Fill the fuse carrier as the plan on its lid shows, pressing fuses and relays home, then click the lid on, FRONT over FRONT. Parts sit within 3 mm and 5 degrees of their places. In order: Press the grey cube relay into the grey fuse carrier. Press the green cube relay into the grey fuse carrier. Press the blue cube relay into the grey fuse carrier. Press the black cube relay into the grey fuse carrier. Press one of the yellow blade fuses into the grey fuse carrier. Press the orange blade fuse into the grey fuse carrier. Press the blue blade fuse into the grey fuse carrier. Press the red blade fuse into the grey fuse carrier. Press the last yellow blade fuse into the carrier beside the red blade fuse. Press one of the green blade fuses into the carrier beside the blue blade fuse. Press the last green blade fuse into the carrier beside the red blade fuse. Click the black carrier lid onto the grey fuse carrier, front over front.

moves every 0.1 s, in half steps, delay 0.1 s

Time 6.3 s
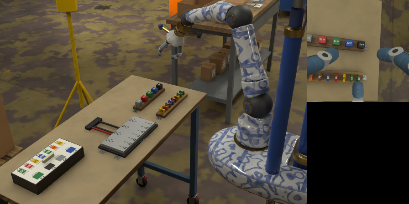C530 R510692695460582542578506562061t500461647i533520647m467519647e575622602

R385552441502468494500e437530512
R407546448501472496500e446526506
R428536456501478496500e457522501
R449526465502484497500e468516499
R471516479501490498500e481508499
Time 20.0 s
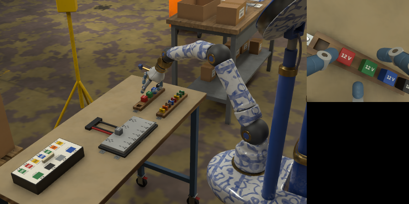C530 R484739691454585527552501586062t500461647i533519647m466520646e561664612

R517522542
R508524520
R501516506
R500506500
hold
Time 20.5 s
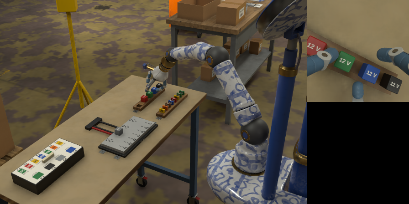C530 R488744701454584528552500586062t500461647i533519647m466520646e561669619

hold
R500508500
R500518500500498500500
R500522500
R500520500t500503500i498498500m502499500
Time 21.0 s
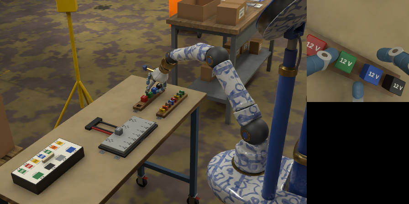C530 R488747701454584528551500586062t500461647i533519647m466520646e561669620

R500514500t500505500i496497500m504498500
R500508500t500505500
Rt500505500i495498500m504497500
R500502500t500505500i495498500m504497500
R500502500t500505500i496498500m504498500
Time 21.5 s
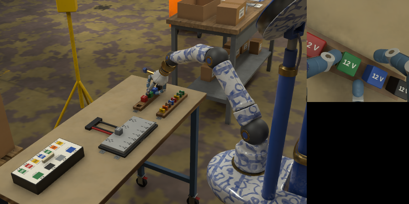C530 R488750701454584528551500586051t500467647i529516647m471517646e561670620

R500502500t500506500i496497500m504498500
R500502500t500500499i496497500m504498500
R502504501t500498500i496497500m504498500
Ri496498500m504498500
R500502500t500499500i496498500m504498500
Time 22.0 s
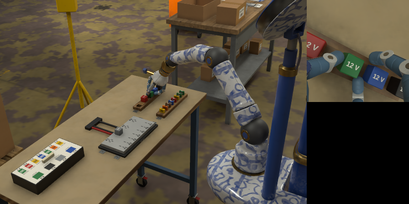C530 R488751701454584528551500586041t500469647i523513647m476514646e561671621

R500502500i496498500m504498500
R500504500i496498500m504497500
Ri496498500m504497500
R500502500i496498500m504497500
R500504500i495497500m504498500
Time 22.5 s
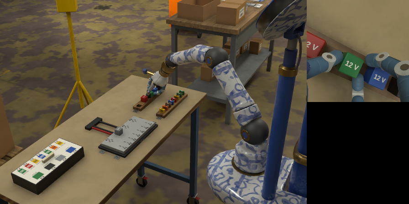C530 R488751701454584528551500586033t500468647i517510647m482510647e561671621

Ri499500500m504498500
R500504500m504498500
Rt500501500m504497500
R502502501t500508498i490494495m509494495
R502502501t500526489i470482478m527483479
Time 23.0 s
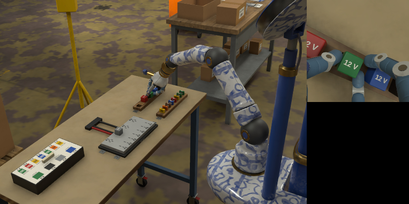C530 R488752701454584527551500586029t500467647i516510647m487508647e561671621

R500502500t500540477i458475458m539477458
Rt500545471i463476458m536476457
Ri466476458m536476457
Rt500543473
hold
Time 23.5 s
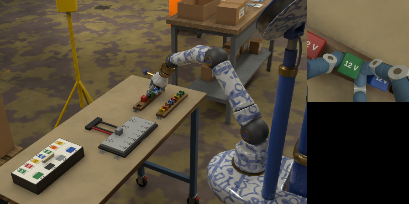C530 R488753701454584527551500586016t500470645i504508642m495507642e561671621

R502496501t500542474
R502480501
R500462497m536475456
R495452479
R487452456500502500500
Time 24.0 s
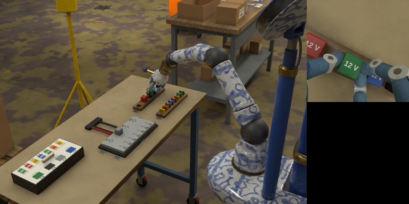C530 R488747701454584528551500586016t500470645i504508642m495508643e561670620

R478464428
R474480407
R471492397499502502500
R470498395
R470500395498502499500
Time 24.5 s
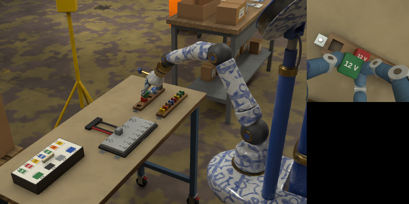C530 R482741679453584528553500585016t500470645i504508642m495508643e562660606

R470500395498502499500
R470500395498502499500
R472500396498502499500
R474500407
R477502422
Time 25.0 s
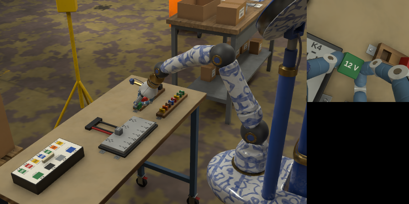C530 R474741651454584529554501584016t500470645i504508642m495508643e561654590

R483508441
R489512457
R493518475499502502500
R499522492
R500516500
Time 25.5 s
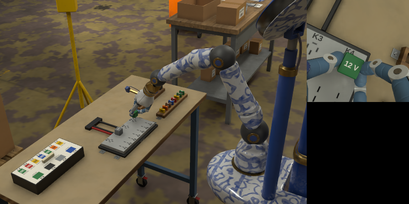C530 R470744639454584529555501584016t500470645i504508642m495508643e560653583

hold
hold
hold
R499500502502494497500
R497502500504490495500
R496504499
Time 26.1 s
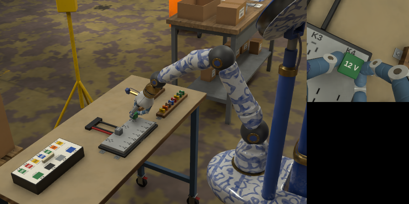C530 R470746639454584529554500584016t500470645i504508642m495508643e559654583

R497504498
R498506499
R500510500
R502512501
R502512501
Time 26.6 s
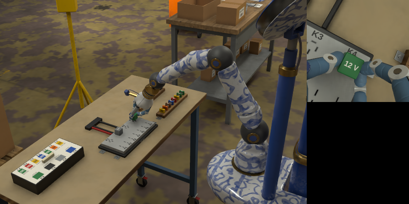C530 R470748639455585528552499586016t500470645i504508642m495508643e558654584

hold
R500508500
hold
hold
R500518500
R500530500
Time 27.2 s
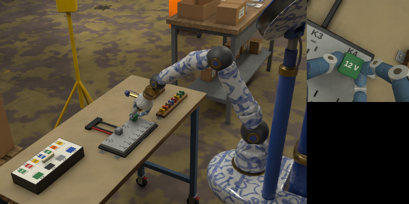C530 R470749639454584528552499586016t500470645i504508642m495508642e558654584

R500536500
R503540500
R500536500
R502528501
R502514501
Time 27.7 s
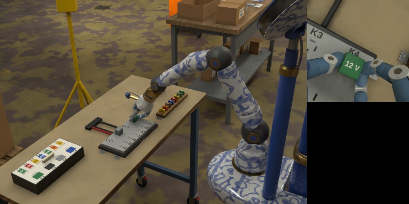C530 R470751639453583529552500586016t500471645i504508642m496508642e557655585

R502498501499498494500
R502494501
hold
hold
R502498501t500533483i471479470m530479469
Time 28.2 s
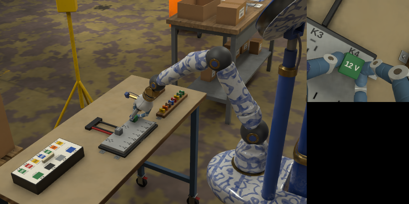C530 R470751639455585528551499586016t500471645i504508642m495508643e557655585

R502500501t500512496i489492492m512491492
Rt500499500i500500501m500500501
Rt500499500i501501500m499501500
R500500500t500499500i501501500m499501500
R500496500t500499500i501501499m499501499
R500484500t500495500i506503500m494503500
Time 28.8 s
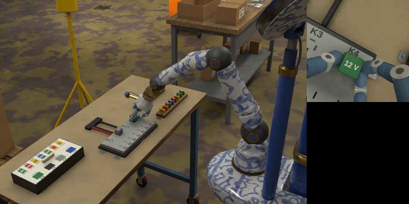C530 R470750639455585528551499586022t500468645i506510643m492510644e557655585

R500468503t500487500i520508502m481508501
R505456516t500486501i524509504m477509503
R511454535t500492501i520507503m481507502
R522466562t500499501i512504502m489504502
R528480584t500503500m494502500
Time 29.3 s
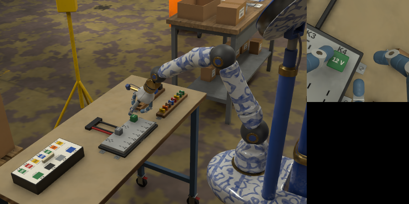C530 R472741644455585528551499586061t500454646i529518646m471518646e561653585

R533490595t500504500i503501500m497501500
R533496598t500504500
R535500599t500504500
R533502601500502503500t500503500
R533500601t500502500e508522560
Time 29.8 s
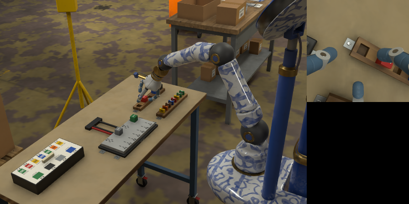C530 R479739667455585527551499586063t500459647i533520646m467520646e562656597

R535500599
R536500600
R533500598
R531502597
R532504592500500503500
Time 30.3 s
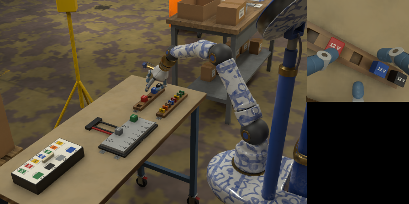C530 R489739696454585528551500586062t500461647i533520646m467520646e563663613

R527510579
R520516561
R511522535
R505524516
R504516505
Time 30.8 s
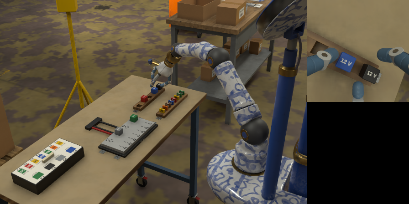C530 R495743712453584527551500586062t500461647i533520646m467520646e563673625

hold
hold
hold
R498508499
R498518499
R498520499
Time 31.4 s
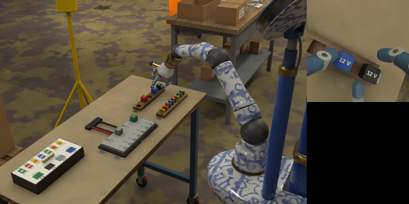C530 R495746712453584528551500586062t500461647i533520646m467520646e564674626

R500516500t500503500i498498500m502499500
R500512500t500505500i496497500m504497500
R500508500t500505500
R501504498t500505500i496498500m504497500
R501502498t500505500i496498500m504498500
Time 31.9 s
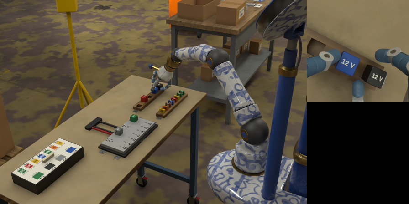C530 R495750712453584528551500586054t500465647i530517646m470518646e563675627

R500502500t500505500i496498500m504498500
R500504500t500505500i496498500m504498500
R500504500t500499500i496498500m504498500
Rt500498500i496498500m504498500
R500502500i496498500m504498500
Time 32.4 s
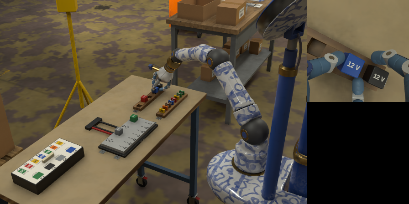C530 R495750712453584528551500586043t500471647i526515646m474515646e563675627

R500504500i496498500m504498500
Ri496498500m504498500
R500502500i496497500m504498500
R500502500i496497500m504498500
R500504500i496497500m504498500
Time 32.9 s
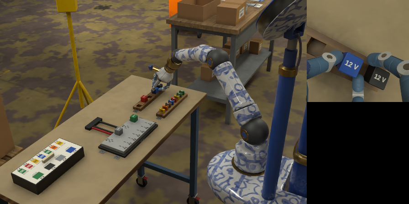C530 R495751712453584528551500586036t500468647i520512646m480512646e563675627

Ri496498500m504497500
R502502501i496498500m504497500
R502504501i496497500m504497500
R500504500i496497500m504497500
R500504500t500502499i499499499m501499499
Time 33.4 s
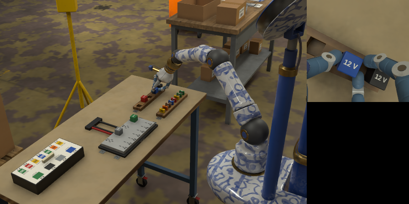C530 R495752712453584528551500586029t500467647i515509647m486509647e563675627

Rt500520493i480488487m519488487
Rt500536482i464479466m535479467
Rt500545471i459475451m541475452
R500500500i466475459m534475459
Rt500543472i465475456m535475456
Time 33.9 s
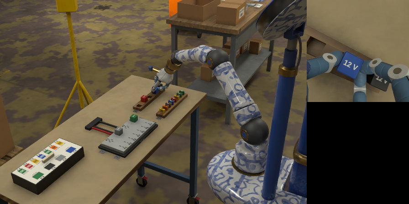C530 R495753712453584528551500586016t500469646i505507642m495507642e563676627

Rt500542473
R500494500
R502478501t500542474
R500460497
R493446485
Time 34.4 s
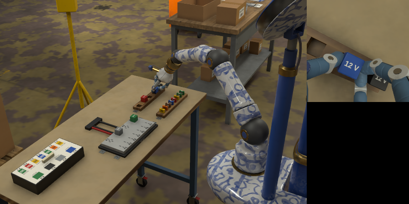C530 R495752712453584528551500586016t500471645i505508643m495508642e563675627

R486442465
R475452440
R465470415
R459486404500502500500
R458496398
